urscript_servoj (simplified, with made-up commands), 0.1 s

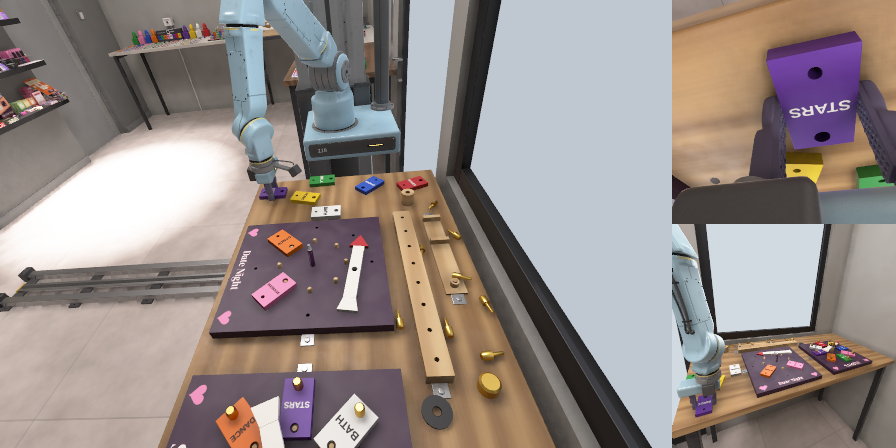R joints 26 42 -3 126 8 14 50, 414 -192 -6, 0 1 -100, -100 6 0, 43. Torso joints 510. Base. Camera 1169 35 471, -78 -6 -62, 1 99 -10
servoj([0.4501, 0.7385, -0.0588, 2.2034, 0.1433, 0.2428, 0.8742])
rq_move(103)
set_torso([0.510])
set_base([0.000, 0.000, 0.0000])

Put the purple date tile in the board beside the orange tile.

servoj([0.4043, 0.6994, -0.0918, 2.1895, 0.1595, 0.3082, 0.9127])
rq_move(119)
